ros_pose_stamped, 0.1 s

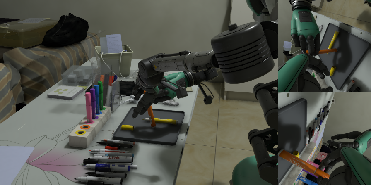R 542 -38 571, 92 -20 -34, 21 98 -2, 12, tips 15 33 124, 24 60 126, 6 60 125, -10 43 56, -22 42 51. L 562 83 564, 48 -6 -88, 23 97 5, 24, tips 15 -27 125, 23 -66 125, 7 -66 126, -10 -41 65, -22 -39 58. Base. Camera 415 1120 1016, 13 -93 -35, -99 -14 0
right_pose: {position: {x: 0.5420, y: -0.0375, z: 0.5710}, orientation: {x: 0.081, y: 0.816, z: -0.067, w: 0.569}}
right_gripper: {position: 0.0118}
right_thumb: {thumb_x: 0.0153, thumb_y: 0.0330, thumb_z: 0.1242}
right_index: {index_x: 0.0235, index_y: 0.0599, index_z: 0.1256}
right_middle: {middle_x: 0.0056, middle_y: 0.0598, middle_z: 0.1252}
right_ring: {ring_x: -0.0101, ring_y: 0.0431, ring_z: 0.0559}
right_little: {little_x: -0.0222, little_y: 0.0421, little_z: 0.0508}
left_pose: {position: {x: 0.5622, y: 0.0834, z: 0.5644}, orientation: {x: 0.118, y: 0.961, z: -0.003, w: 0.249}}
left_gripper: {position: 0.0243}
left_thumb: {thumb_x: 0.0150, thumb_y: -0.0269, thumb_z: 0.1248}
left_index: {index_x: 0.0235, index_y: -0.0660, index_z: 0.1255}
left_middle: {middle_x: 0.0066, middle_y: -0.0664, middle_z: 0.1256}
left_ring: {ring_x: -0.0098, ring_y: -0.0407, ring_z: 0.0649}
left_little: {little_x: -0.0217, little_y: -0.0395, little_z: 0.0579}
base: {forward: 0.0000, left: 0.0000, turn_left: 0.000}

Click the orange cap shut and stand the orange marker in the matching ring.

right_pose: {position: {x: 0.5297, y: -0.0357, z: 0.5723}, orientation: {x: 0.125, y: 0.776, z: -0.111, w: 0.608}}
right_gripper: {position: 0.0000}
right_thumb: {thumb_x: 0.0170, thumb_y: 0.0507, thumb_z: 0.1183}
right_index: {index_x: 0.0218, index_y: 0.0508, index_z: 0.1227}
right_middle: {middle_x: 0.0054, middle_y: 0.0528, middle_z: 0.1222}
right_ring: {ring_x: -0.0102, ring_y: 0.0433, ring_z: 0.0558}
right_little: {little_x: -0.0218, little_y: 0.0422, little_z: 0.0509}
left_pose: {position: {x: 0.5810, y: 0.0862, z: 0.5989}, orientation: {x: 0.127, y: 0.977, z: 0.026, w: 0.170}}
left_gripper: {position: 0.0240}
left_thumb: {thumb_x: 0.0151, thumb_y: -0.0267, thumb_z: 0.1248}
left_index: {index_x: 0.0236, index_y: -0.0654, index_z: 0.1254}
left_middle: {middle_x: 0.0058, middle_y: -0.0670, middle_z: 0.1256}
left_ring: {ring_x: -0.0098, ring_y: -0.0408, ring_z: 0.0664}
left_little: {little_x: -0.0208, little_y: -0.0395, little_z: 0.0595}
